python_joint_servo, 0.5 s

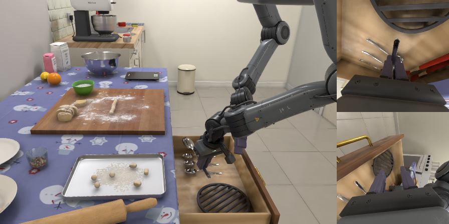R joints -38 7 -32 89 -28 -10 48, 74 107 148, 20 82 -54, 2 54 84, 42. L joints -26 13 -26 91 -16 -44 -24, 195 79 60, 13 -31 -94, 91 41 0, 11. Torso joints 563. Base. Camera 368 884 629, -5 -91 -41, -100 4 2
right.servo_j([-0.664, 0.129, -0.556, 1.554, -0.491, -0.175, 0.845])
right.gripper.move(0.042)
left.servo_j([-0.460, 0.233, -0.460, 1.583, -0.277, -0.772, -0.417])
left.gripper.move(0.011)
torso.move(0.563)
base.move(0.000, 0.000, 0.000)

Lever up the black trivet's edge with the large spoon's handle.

left.servo_j([-0.425, 0.226, -0.478, 1.482, -0.239, -0.732, -0.441])
left.gripper.move(0.000)
